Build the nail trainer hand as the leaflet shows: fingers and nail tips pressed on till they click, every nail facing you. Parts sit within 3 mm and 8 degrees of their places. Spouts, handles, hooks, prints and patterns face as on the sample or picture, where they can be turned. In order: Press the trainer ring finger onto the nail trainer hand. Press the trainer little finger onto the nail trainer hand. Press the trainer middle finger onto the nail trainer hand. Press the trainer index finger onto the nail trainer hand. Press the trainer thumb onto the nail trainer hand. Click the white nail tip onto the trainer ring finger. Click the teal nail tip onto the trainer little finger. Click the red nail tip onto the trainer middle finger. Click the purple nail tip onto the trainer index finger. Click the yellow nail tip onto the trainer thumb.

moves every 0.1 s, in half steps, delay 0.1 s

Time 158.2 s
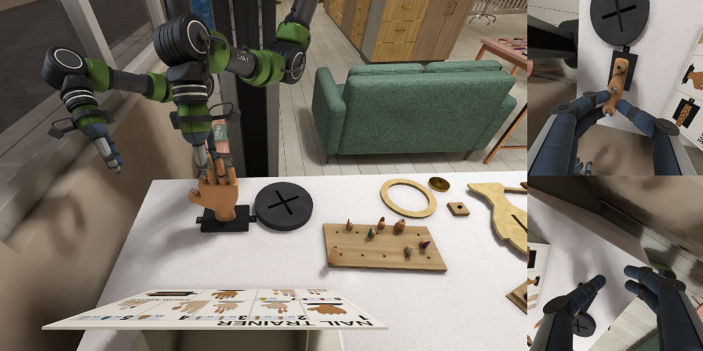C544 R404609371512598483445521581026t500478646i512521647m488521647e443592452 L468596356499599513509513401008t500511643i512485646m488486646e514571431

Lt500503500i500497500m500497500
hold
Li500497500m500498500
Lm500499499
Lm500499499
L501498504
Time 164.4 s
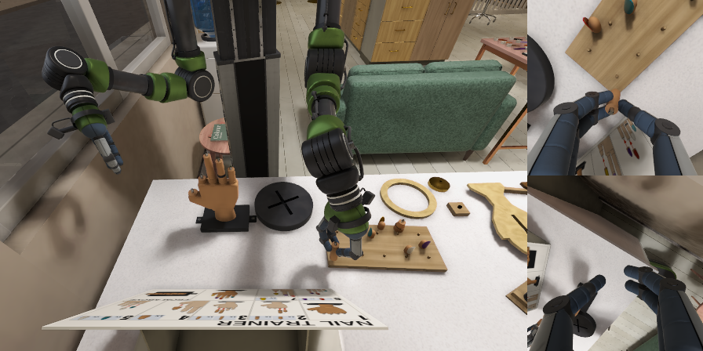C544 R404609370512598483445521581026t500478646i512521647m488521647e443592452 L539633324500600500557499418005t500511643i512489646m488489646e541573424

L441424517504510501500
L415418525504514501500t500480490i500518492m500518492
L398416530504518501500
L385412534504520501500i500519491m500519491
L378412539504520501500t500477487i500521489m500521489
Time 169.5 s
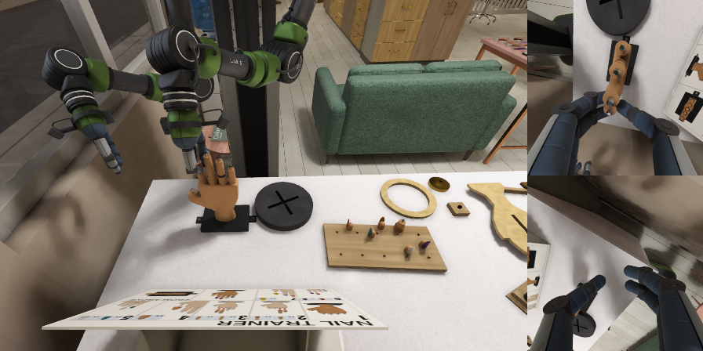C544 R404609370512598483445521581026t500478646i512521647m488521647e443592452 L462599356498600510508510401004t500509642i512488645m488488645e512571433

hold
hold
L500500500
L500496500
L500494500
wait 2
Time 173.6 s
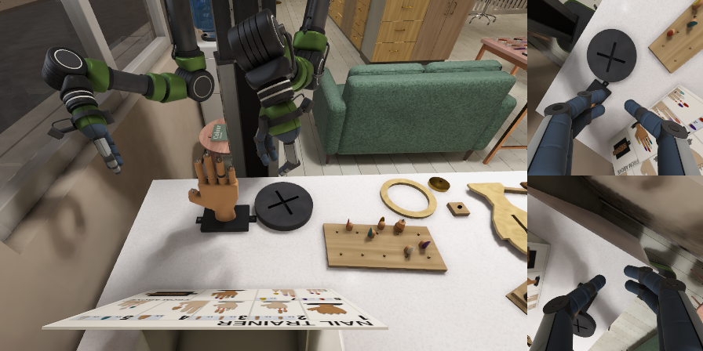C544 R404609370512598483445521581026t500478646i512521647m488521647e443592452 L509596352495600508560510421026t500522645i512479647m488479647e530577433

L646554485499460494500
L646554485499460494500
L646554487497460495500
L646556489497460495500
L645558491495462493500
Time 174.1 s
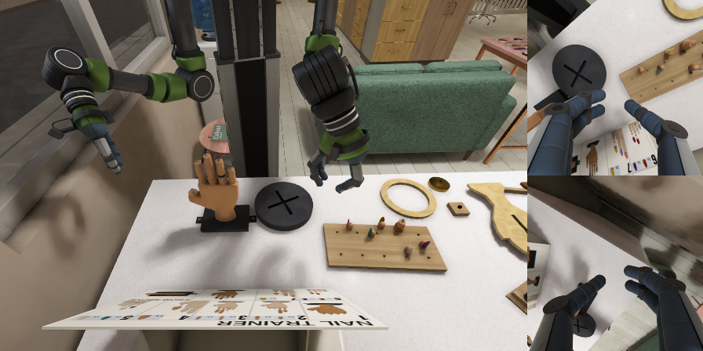C544 R404609370512598483445521581026t500478646i512521647m488521647e443592452 L539608348496600507581507441026t500522645i512479647m488479647e541580434

L643558491495462493500
L643558493495462493500
L634556496493464495500
L622552496493466495500
L604550499492470497500
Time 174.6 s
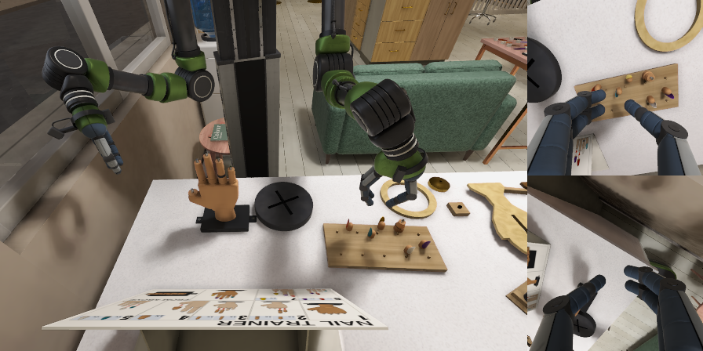C544 R404609370512598483445521581026t500478646i512521647m488521647e443592452 L569620345499600503594502466026t500522645i512479647m488479647e550580434

L585546500494476497500
L561544502496482497500
L536540502
L516530503
L506518503
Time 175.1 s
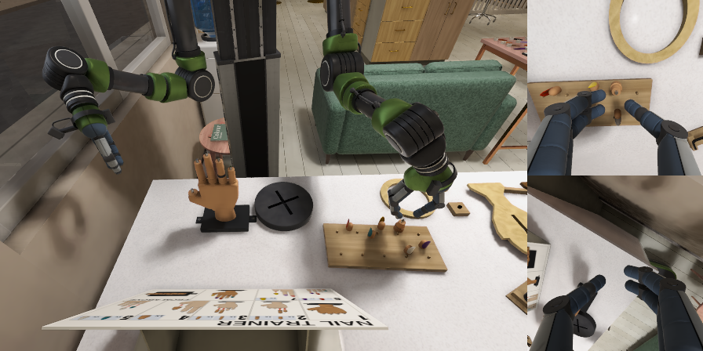C544 R404609371512598483445521581026t500478646i512521647m488521647e443592452 L586630344500600500598500482026t500522645i512479647m488479647e556579433

hold
hold
hold
L501508504
L501520504
L501532506
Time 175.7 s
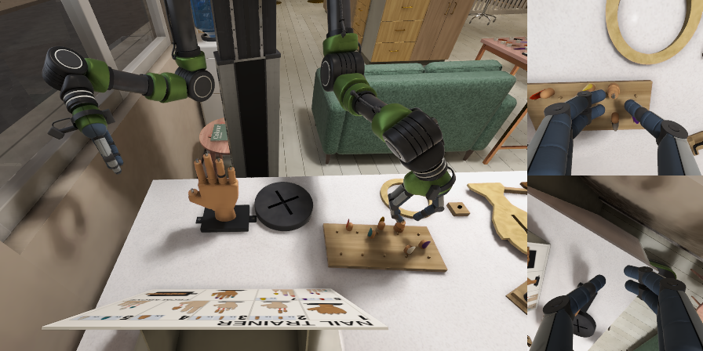C544 R404609371512598483445521581026t500478646i512521647m488521647e443592452 L587633345500600500598499482026t500522645i512479647m488479647e556579433

L499536504
L499534504
L500530502
L502520502
hold
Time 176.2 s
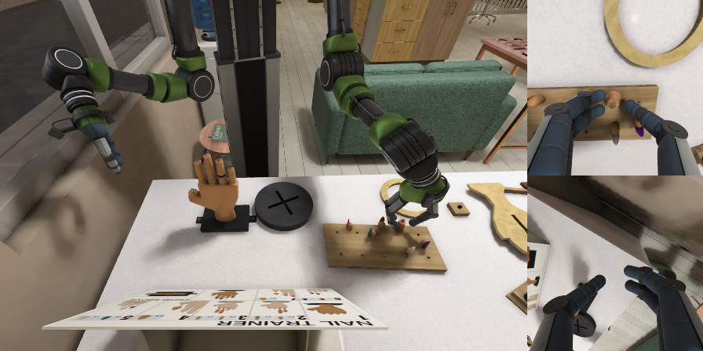C544 R404609370512598483445521581026t500478646i512521647m488521647e443592452 L587640345500600500598500482026t500522645i512479647m488479647e556580434

hold
hold
Lt500497500i500505500m500504500
Lt500496500m500505500
Lt500496500i500506500m500505500
Lt500496500i500506500m500505500
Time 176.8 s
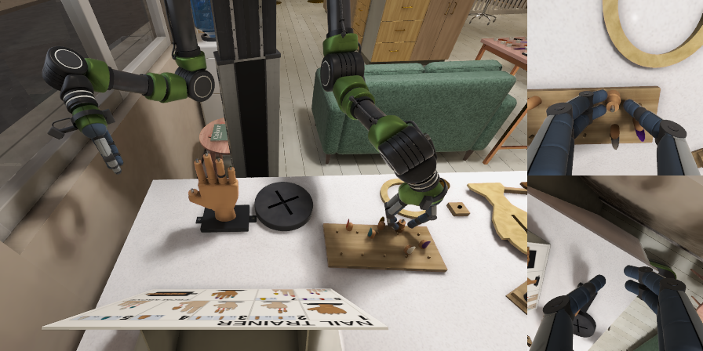C544 R404609371512598483445521581026t500478646i512521647m488521647e443592452 L587641345500600500598500482021t500519645i512482647m488482647e556579434

Lt500496500i500506500m500505500
Lt500496500i500506500m500505500
Lt500501500i500501499m500502500
Lt500489495i500509496m500508496
Lt500477488i500518491m500517492
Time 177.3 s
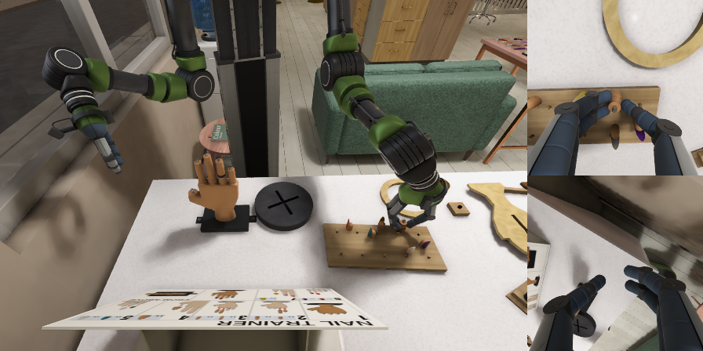C544 R404609371512598483445521581026t500478646i512521647m488521647e443592452 L587641345500600500598499482013t500517646i512487647m488487647e556579434

Lt500469482i500524488m500523488
L500496502t500472484i500524488
L500486502m500523488
L500472502t500474486i500525487m500524488
L493454503
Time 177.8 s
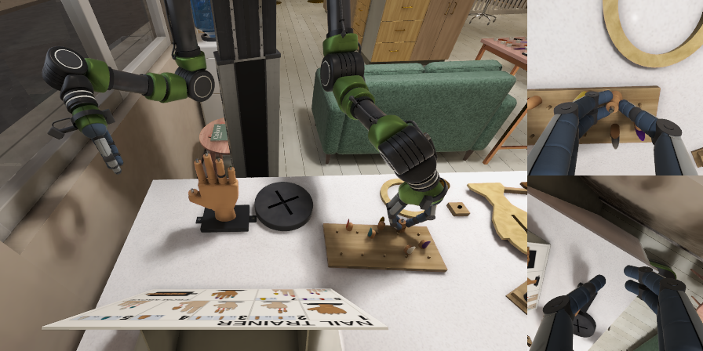C544 R404609370512598483445521581026t500478646i512521647m488521647e443592452 L587641345500600500598500482007t500512643i512488646m488488646e556579434

L482442501502502502500
L456436497502508502500
L428438492504514503500
L398440490504520503500
L378442488506524503500
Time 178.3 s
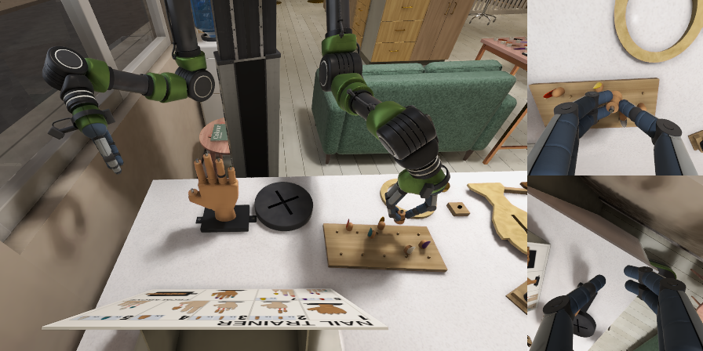C544 R404609371512598483445520581026t500478646i512521647m488521647e443592452 L581630344500600500598501479007t500512643i512488646m488488646e554580434

L364444488504526503500
L356448489504526503500
L352452490501526504500
L352456490501526504500
L349458492499524504500
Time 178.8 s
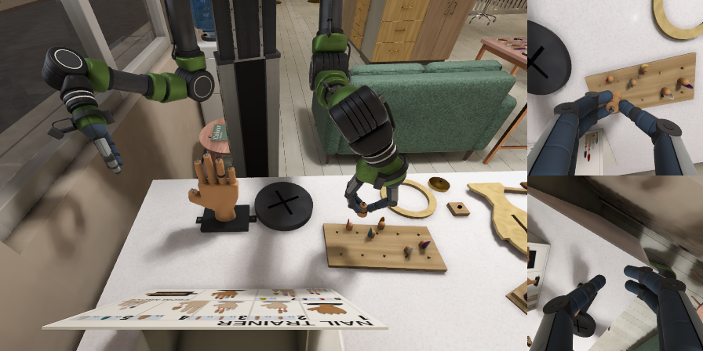C544 R404609370512598483445520581026t500478646i512521647m488521647e443592452 L553619341499600503592503462007t500512643i512488646m488488646e545578431

L349460492499524504500
L349460494499524504500t500475487
L351462496499526504500
L350460500497526504500
L350460502497526506500
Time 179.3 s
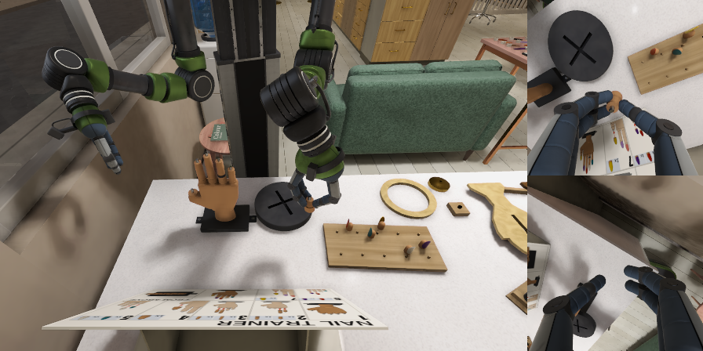C544 R404609370512598483445520581026t500478646i512521647m488521647e443592452 L522610339497600504584504446007t500512643i512488646m488488646e533574427

L349460504497526506500
L349460506497526506500
L348464510497528506500
L348466512495528505500
L347472516495528505500
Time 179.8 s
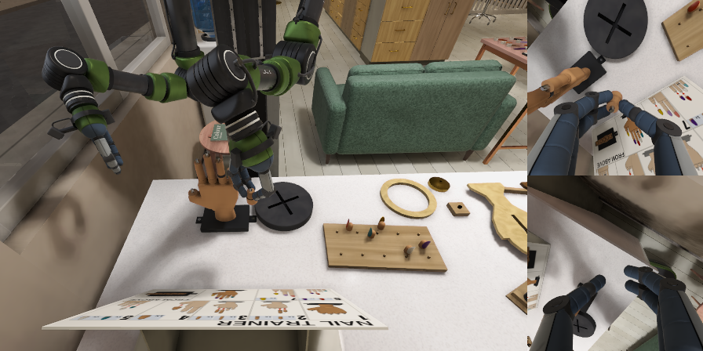C544 R404609370512598483445520581026t500478646i512521647m488521647e443592452 L490603340495600503572505431007t500512643i512488646m488488646e519568424

L350476522497528506500
L360486540499530504500
L377496557502532502500
L417512574504532499500
L459526580505530495500t500476487i500526486m500525487
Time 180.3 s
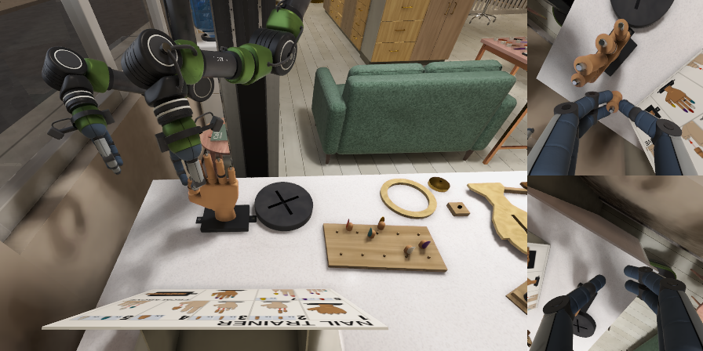C544 R404609370512598483445520581026t500478646i512521647m488521647e443592452 L459599345493600503556506417007t500512643i512488646m488488646e506561425

L489542565505522495500
L503550543
L505546519
L505536509502502500500
L502522502
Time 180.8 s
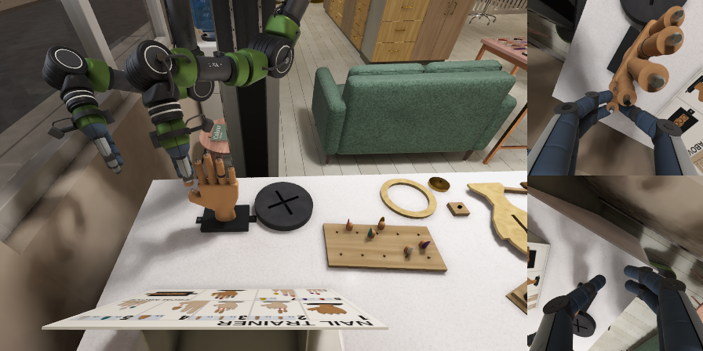C544 R404609371512598483445521581026t500478646i512521647m488521647e443592452 L454607357497600506543507410007t500513643i512488646m488488646e505566432

L502510502
hold
hold
hold
hold
L502500502502500500500
